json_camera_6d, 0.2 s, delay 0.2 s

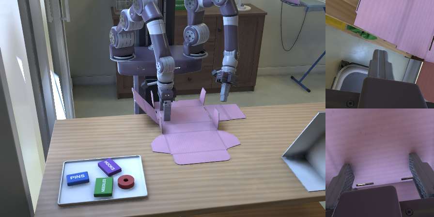R 9 19 1571, -1 89 46, 17 45 -87, 87. L 289 -45 1703, -19 98 -10, -86 -21 -45, 0. Base. Camera 1514, 1 -89 -46
{"right": {"position": [0.009, 0.019, 1.571], "rotation": [0.985, -0.070, 0.160, 0.174, 0.454, -0.874], "gripper": 0.087}, "left": {"position": [0.289, -0.045, 1.703], "rotation": [0.465, -0.002, -0.885, -0.865, -0.214, -0.454], "gripper": 0.000}, "base": [0.000, 0.000, 0.000]}

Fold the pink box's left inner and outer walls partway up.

{"right": {"position": [0.008, 0.026, 1.575], "rotation": [0.986, -0.062, 0.154, 0.165, 0.460, -0.872], "gripper": 0.088}, "left": {"position": [0.306, 0.030, 1.700], "rotation": [0.489, -0.045, -0.871, -0.857, -0.212, -0.470], "gripper": 0.000}, "base": [0.000, 0.000, 0.000]}
